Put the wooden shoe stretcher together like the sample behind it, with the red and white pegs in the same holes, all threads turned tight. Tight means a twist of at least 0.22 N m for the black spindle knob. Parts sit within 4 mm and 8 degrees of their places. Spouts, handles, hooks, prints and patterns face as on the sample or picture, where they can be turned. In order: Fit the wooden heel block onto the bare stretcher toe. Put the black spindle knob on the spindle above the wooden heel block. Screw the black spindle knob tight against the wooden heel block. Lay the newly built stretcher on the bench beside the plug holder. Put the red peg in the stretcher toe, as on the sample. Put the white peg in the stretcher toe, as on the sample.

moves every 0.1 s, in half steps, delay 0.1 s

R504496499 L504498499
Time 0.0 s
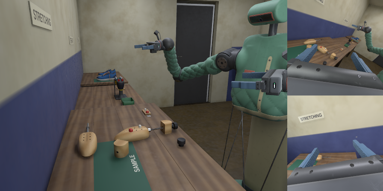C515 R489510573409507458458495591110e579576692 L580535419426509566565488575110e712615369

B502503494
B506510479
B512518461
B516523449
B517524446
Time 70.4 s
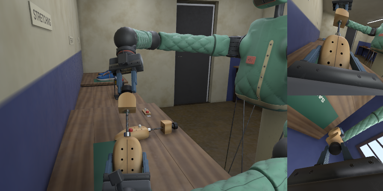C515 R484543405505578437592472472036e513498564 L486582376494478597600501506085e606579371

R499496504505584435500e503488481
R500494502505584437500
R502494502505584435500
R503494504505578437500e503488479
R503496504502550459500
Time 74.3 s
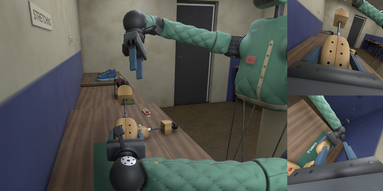C515 R492528408503578437471441425050e517476567 L481579414489498599599500511085e613588372

L487480617486500498500
L487480619486498498500
L489484619484498500500
L489486617484498500500
L489494615486498498500
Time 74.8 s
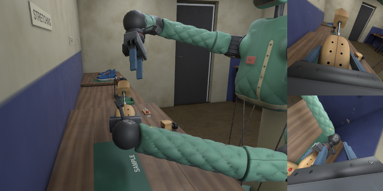C515 R492528408503578438471441425050e517476567 L477576445488515598599501512085e608587376

L488502613486498498500
L489514615486498498500
L489522615486498498500
L487530615484498498500
L487530615484498498500
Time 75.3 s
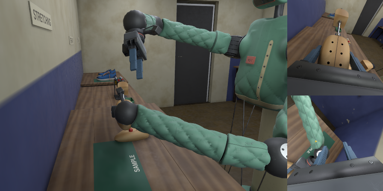C515 R492528408503578438471441425050e517476567 L474580474486530595599500514085e599585384

L488532613484498498500
L490530613486498500500
L488530611486498500500
L488532613484498498500
L488530609484498498500
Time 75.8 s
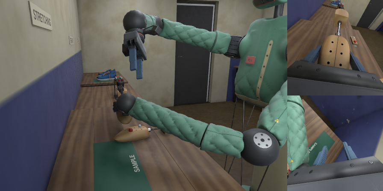C515 R492528409503578437471441425050e517476567 L470590503485544588599501516085e588582397

L490530611484498498500
L491532606486498498500
L490532598488500500500
L494538580490500499500
L496544557492498499500
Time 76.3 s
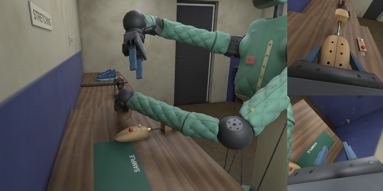C515 R492528409504578437471441425050e517476567 L467600531485557581599502517085e577578413

L499546533
L500540512
L502532500
L504518499
L504508499
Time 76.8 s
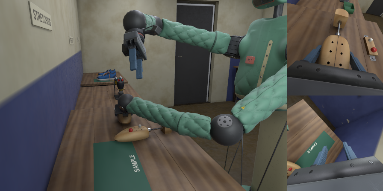C515 R492528409504578437471441425050e517476567 L466612537485560578598502518085e577581419

hold
L502498500500502500521
hold
hold
hold
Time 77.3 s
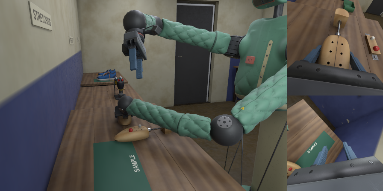C515 R492528409503578437471441425050e517476567 L466613538485560579598501517097e577581419

hold
hold
hold
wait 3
R505498493 L504494497
hold
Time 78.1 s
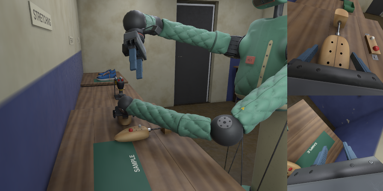C515 R492528408503578437471441425050e517476567 L466613537485560579598501517106e577581419

hold
L502496498
hold
hold
L504490497
L503480495
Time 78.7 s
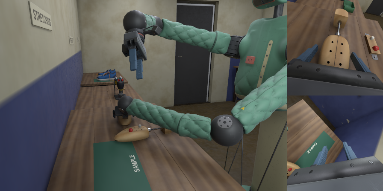C515 R492528408503578437471441425050e517476566 L466613537485560579599501517106e577581419

L504460489
L506442485
L512432488498498498500
L524434498498492498500
L543450516493484497500e499486482
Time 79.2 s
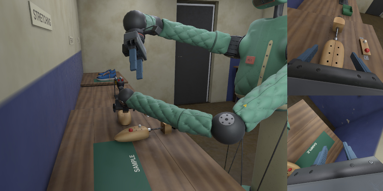C515 R492528408504578437471441425050e517476566 L468599535484561578598501520106e576575413

L559474532491476495460
L572488548489470494460
L581500555487466492460
L585504556487464492460e498506514
L585510554487464492462e500520528
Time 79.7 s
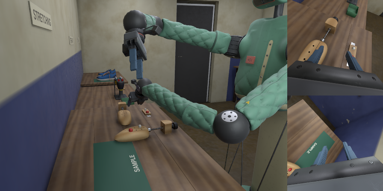C515 R492528408503578437471441425050e517476567 L487597547468570564589499546066e576574410

L578518549487468494500
L565524541489474496500
L542528526493482497500
L524528515495490497500
L513518504498496498500
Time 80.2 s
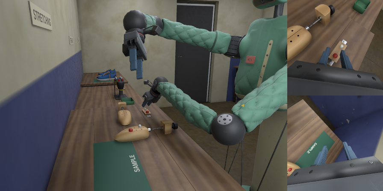C515 R492528408504578437471441425050e516476566 L501604557459576550577500563034e577580417

hold
hold
hold
L504500501
L504506501
L504516499
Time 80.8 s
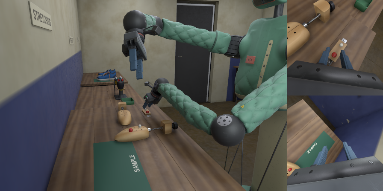C515 R492528408503578437471441425050e517476566 L501606557459577550577500564034e577581417

L504522499
L504522499
L504520499
L504514499
L502506500500500500466
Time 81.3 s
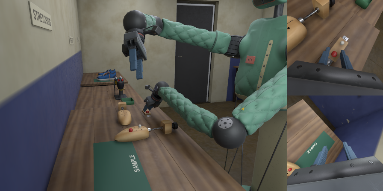C515 R492528408503578437471441425050e517476566 L502612557459577550577500564034e579584418

L502500500
hold
hold
hold
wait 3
L502492498
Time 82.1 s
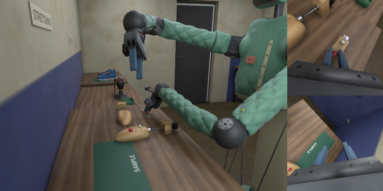C515 R492528408503578437471441425050e517476566 L502613557459577550577500564019e579584418

L502484498
L502474498500498500500
L495460493500494500500
L483448482500488500500
L463446465500480500500
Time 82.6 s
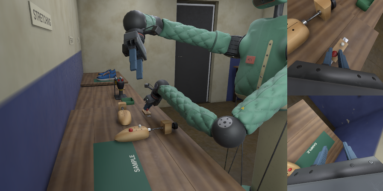C515 R492528408503578437471441425050e517476566 L500605555457577548574500567019e578581417

L446450449500472500500
L428464434500466502500
L418480425500462502500e495486491
L415488419500462502500
L420492423500464500500
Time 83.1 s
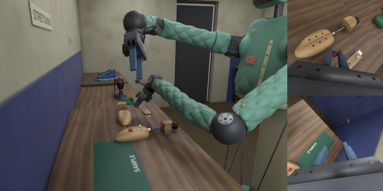C515 R492528408503578437471441425050e517476566 L480598538445576533551500586019e576577414

L439496442500472500500
L455498456498478502500
L478504475498488502500
L495506491500496500500
L502508498500498500500
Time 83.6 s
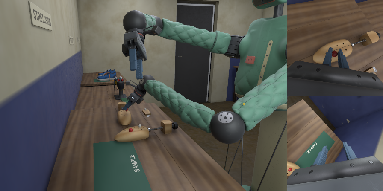C515 R492528408503578437471441425050e517476566 L469599528440577523536500593019e576576415

L502506498
L502504500
hold
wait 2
L504498499
L504500499
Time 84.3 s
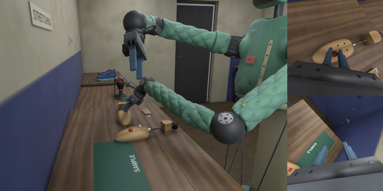C515 R492528408503578437471441425050e517476566 L469600528440576523536500593019e576577415

L504504499
L504506499
L504506497
L504506497
L504504499
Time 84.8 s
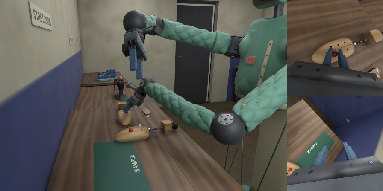C515 R492528408503578437471441425050e517476566 L470602528440577523536500593019e577578415

hold
L502500500
hold
hold
L502504500
L502508500
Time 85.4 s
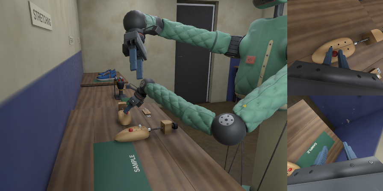C515 R492528408503578437471441425050e517476566 L470603528440576523536500593019e577579415

L502514500
L502518500
L502520500
L504518499
hold
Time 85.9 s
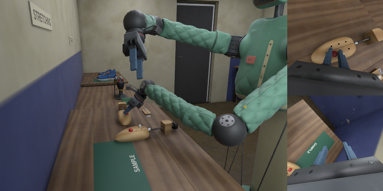C515 R492528408503578437471441425050e516476566 L470605528439576523536500593019e577580415

L502518500499500496500
hold
hold
L502510500
L502504500
L502500500
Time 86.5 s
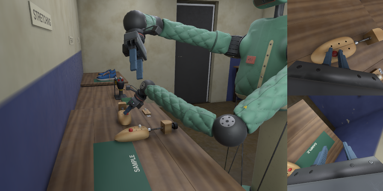C515 R492528408503578437471441425050e516477566 L470605528439576523536500593019e577580415

L502496500500500498510
hold
hold
hold
L504494499
L504488499
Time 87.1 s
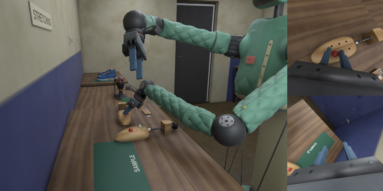C515 R492528408503578437471441425050e517476566 L469605528440577523536500593029e577579415

L504482501
L512474512500504500500
L524468529500510500500
L540470553500518500500
L555480575500524500500
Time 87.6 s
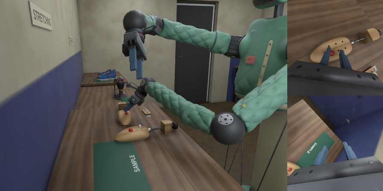C515 R492528408503578437471441425050e517476566 L473600532441577526540500592029e575577416

L566488589500528500500
L568496593500530500500
L571500599500532500500
L570506593500532500500
L560512578500526500500
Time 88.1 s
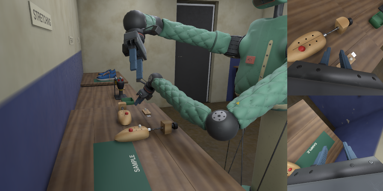C515 R492528408503578437471441425050e517476566 L490599557450577540563500578029e573578425

L549522561502522500500
L532526538502514500500
L517524520500508500500
L509514507
L504502501
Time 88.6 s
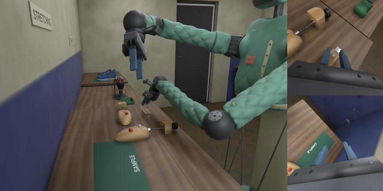C515 R492528408504578437471441425050e517476566 L498605569456577547574500568029e574581430

hold
hold
L502502498
L502508498
L502516498
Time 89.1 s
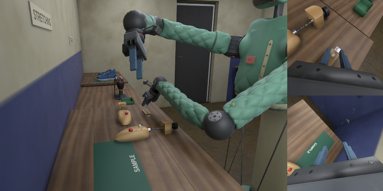C515 R492528408503578437471441425050e517476566 L499606569456577547574500568029e574582430

L502520498
L502522498
L502518498
L504512499
L504506499500500500471
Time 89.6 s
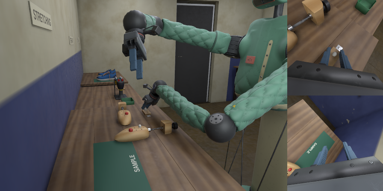C515 R492528408503578437471441425050e517476566 L498612569456577547574500568029e576584430

hold
L502500500
hold
hold
hold
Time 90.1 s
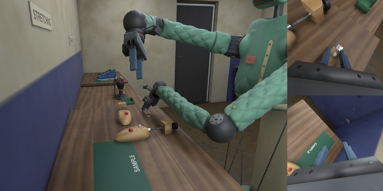C515 R492528408503578437471441425050e517476566 L498613569457577547574500568029e576585430

hold
hold
hold
L504494497
L504492497
L502484498
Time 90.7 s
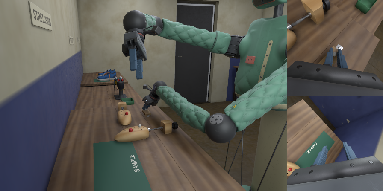C515 R492528408503578437471441425050e517476566 L498612569457577547574500568014e576584430

L502474498500498500500
L495460493500494500500e488480500
L482450485500488502500
L461444471500480502500
L447452457500472500500
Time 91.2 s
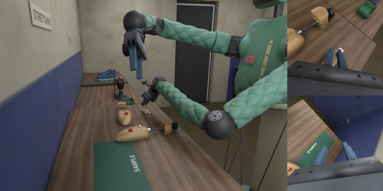C515 R492528408503578437471441425050e517476566 L494602566452576543567500574014e573580430

L431466445500466500500
L418478437500460500500
L411490432500458500500
L413492432500460502500
L422494437500464502500
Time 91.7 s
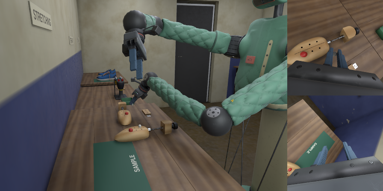C515 R492528408503578437471441425050e517476566 L472598550441577525538499592014e571577431

L433494445498468502500
L454496460498476500500
L470500474500484500500
L488506488500492502500
L497508496
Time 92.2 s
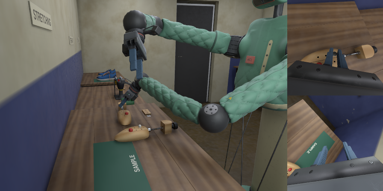C515 R492528408503578437471441425050e517476566 L460599540437577513520500598014e569575433

L502506498
L504504497
hold
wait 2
L502498502
L502500502
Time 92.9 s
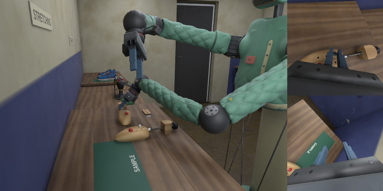C515 R492528408503578437471441425050e517476566 L460600540437576513520500598014e570576433

L502504500
L502506500
L504506499
L504506499
L504504499
